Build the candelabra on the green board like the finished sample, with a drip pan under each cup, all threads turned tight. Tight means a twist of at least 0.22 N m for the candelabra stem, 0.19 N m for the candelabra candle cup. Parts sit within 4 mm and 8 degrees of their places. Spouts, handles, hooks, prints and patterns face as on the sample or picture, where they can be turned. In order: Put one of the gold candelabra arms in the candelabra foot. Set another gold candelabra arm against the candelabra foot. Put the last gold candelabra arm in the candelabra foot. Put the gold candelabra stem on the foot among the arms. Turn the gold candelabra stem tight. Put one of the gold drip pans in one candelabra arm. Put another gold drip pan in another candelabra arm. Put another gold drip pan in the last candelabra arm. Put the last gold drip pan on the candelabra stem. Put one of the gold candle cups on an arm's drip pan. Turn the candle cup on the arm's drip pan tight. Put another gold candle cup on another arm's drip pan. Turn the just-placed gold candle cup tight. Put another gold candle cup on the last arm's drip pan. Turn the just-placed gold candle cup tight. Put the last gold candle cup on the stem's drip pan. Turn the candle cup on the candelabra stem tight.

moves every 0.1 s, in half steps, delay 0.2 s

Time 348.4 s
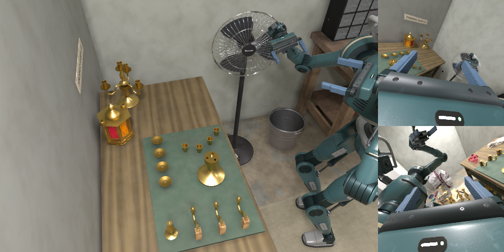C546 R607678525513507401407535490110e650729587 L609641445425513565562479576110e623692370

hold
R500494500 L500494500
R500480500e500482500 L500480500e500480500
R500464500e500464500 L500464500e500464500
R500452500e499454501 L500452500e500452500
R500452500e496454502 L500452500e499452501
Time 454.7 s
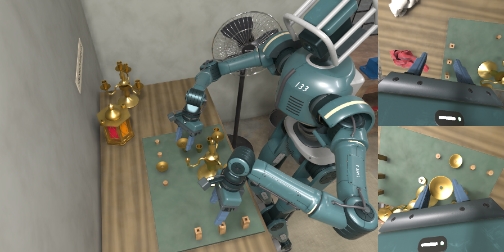C546 R486725444475594476433501575052e519695527 L513704358471595487487510599066e595670335

R510504463
R515506446
R516508439e504508443
R512512451e505510456
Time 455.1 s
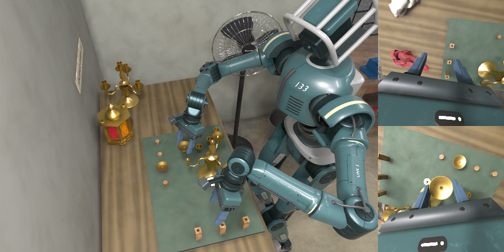C546 R488726437475594476433501575052e519695521 L513704358471595487487510599066e595670335

R507516471
R502512489499500501500
hold
hold
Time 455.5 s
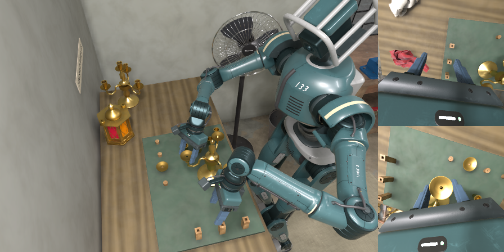C546 R490729430475594476433501575052e520697514 L513704358471595487487510599066e595670335

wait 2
R501502501
R501506501
R501508501
R500510500
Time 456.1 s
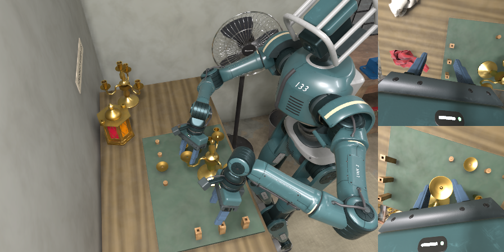C546 R490729430475594476433501574052e520697514 L513704358470595487487510599066e595670335

R500510500
R500510500
R500510500
R500512500
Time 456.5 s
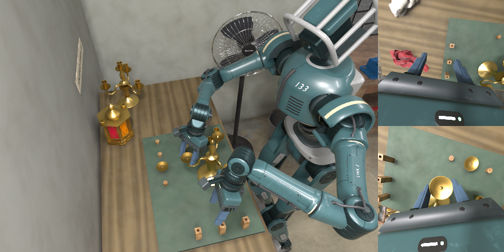C546 R490731430475594476433501574052e520698515 L513704358471595487487510599066e595670335

R500512500
R500500500
hold
hold
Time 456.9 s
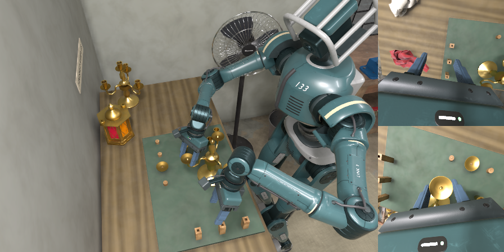C546 R490732430474593475433501574052e521699515 L513704358470595487487510599066e595670335

hold
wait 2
R500500500500500500514
hold
hold
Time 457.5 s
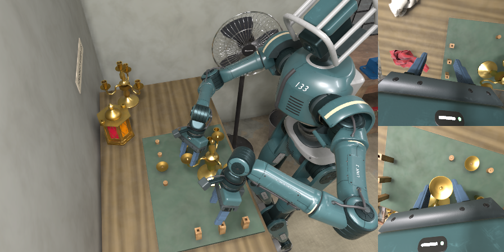C546 R490732430475594476433501574052e521698515 L513704358470595487487510599066e595670335

hold
hold
hold
R500480500
R496462504
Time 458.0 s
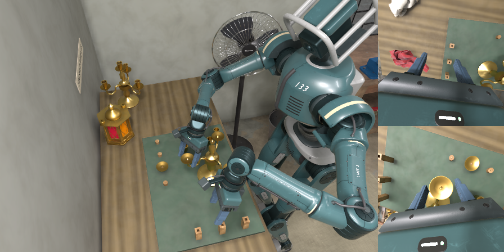C546 R490732430475594476433501574066e521699515 L513704358470595487487510599066e595670335

R480458522500504500503
R462468544500508500500
R446478561500510500500
R440490567500508500500
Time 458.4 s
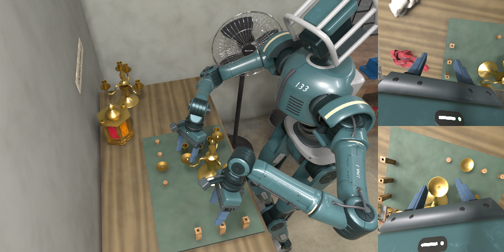C546 R488725433474594476435501576069e519696515 L513704358470595487487510599066e595670335

R440512556501508501500
R442538539501508501500
R447566519501510501500
R452586505501512501500
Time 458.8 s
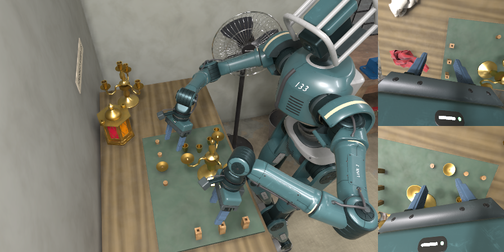C546 R473727447472594478440501580069e519694525 L513704358470595487487510599066e595670335

R459596492499510501500
R464594486499510501500
R473576485500508503500
R483550489500506503500
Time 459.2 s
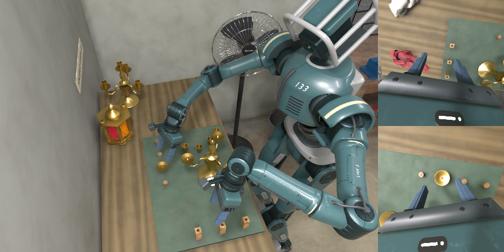C546 R465744446470593480446501584069e520698522 L513704358471595487487510599066e595670335

R493524493
hold
hold
R500500500
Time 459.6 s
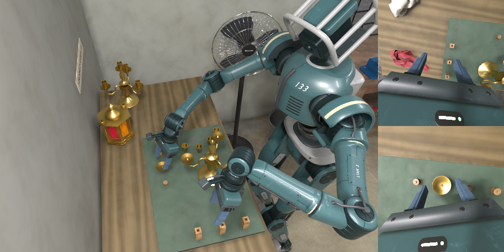C546 R462753445469593482449500586069e522702516 L513704358470595487487510599066e595670335

R500502500
R500512500
R501526499
R501536499
R500538500
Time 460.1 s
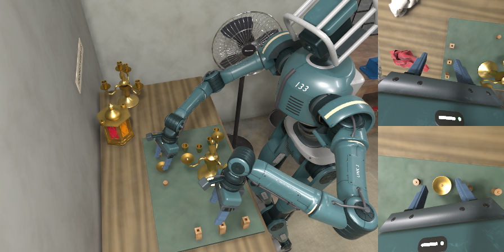C546 R462754444469593482449500586069e522702516 L513704358470595487487510599066e595670335

R500532500
R500522500
R500512500
hold
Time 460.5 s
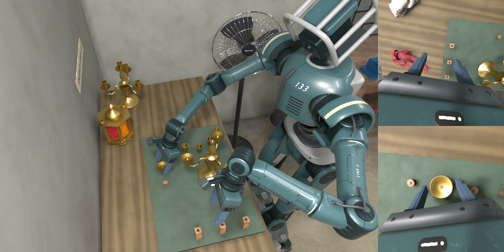C546 R462762444469593482449500586069e524705514 L513704358471595487487510599066e595670335

R500500500
R500498500499500499480
hold
R500500500
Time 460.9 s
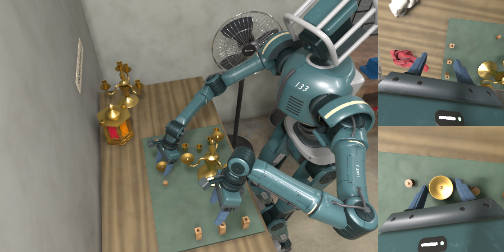C546 R462763444469593481449500586069e524705514 L513704358470595487487510599066e595670335

hold
hold
hold
R500500500500500500496
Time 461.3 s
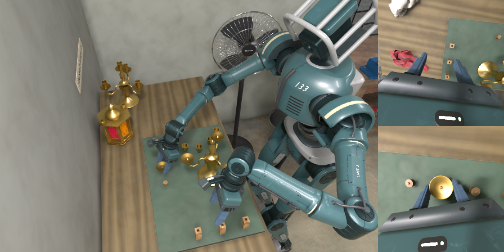C546 R462763444469593481449501586052e524705514 L513704358470595487487510599066e595670335

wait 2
R500482500
R504462504
R522442512500496500500
R542432523500490500500
R558424532501488499500
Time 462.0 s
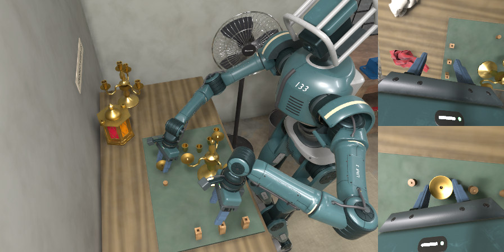C546 R462759445469593481450501586052e523704516 L513704358471595487487510599066e595670335

R569422537501488499500e502492568
R573422533500488497500
R577422526500486497500
R577420514501486499500
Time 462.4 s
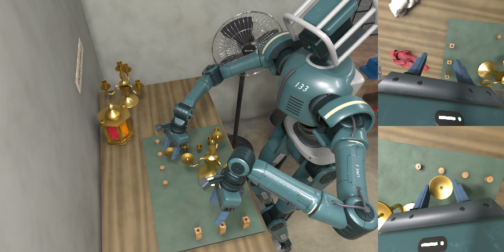C546 R475741452470593479442500581052e523701532 L513704358471595487487510599066e595670335

R578418501501486499500
R579418489500488497500
R580420479499488499500
R578424472500486500500
